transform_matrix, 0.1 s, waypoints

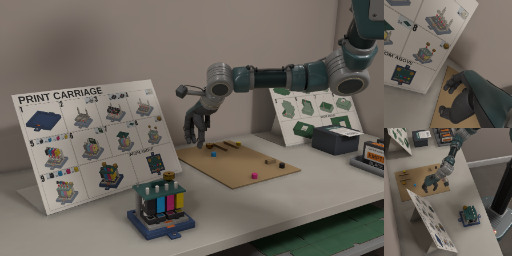R 532 -324 99, 0 0 -100, 79 -62 0, 36, tips 15 22 124, 24 72 126, 7 72 125, -10 40 66, -21 39 59. Base. Camera 53 692 445, 42 -87 -26, -90 -44 1
matrix: 0.619 0.785 0.002 0.532 0.785 -0.619 -0.001 -0.324 0.000 0.002 -1.000 0.099; gripper: 0.036; thumb: 0.015 0.022 0.124; index: 0.024 0.072 0.126; middle: 0.007 0.072 0.125; ring: -0.010 0.040 0.066; little: -0.021 0.039 0.059
base: 0.000 0.000 0.000

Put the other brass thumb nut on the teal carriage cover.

matrix: 0.580 0.814 0.006 0.539 0.814 -0.580 -0.003 -0.354 0.001 0.007 -1.000 0.094; thumb: 0.014 0.021 0.124; index: 0.024 0.073 0.126; ring: -0.009 0.040 0.065
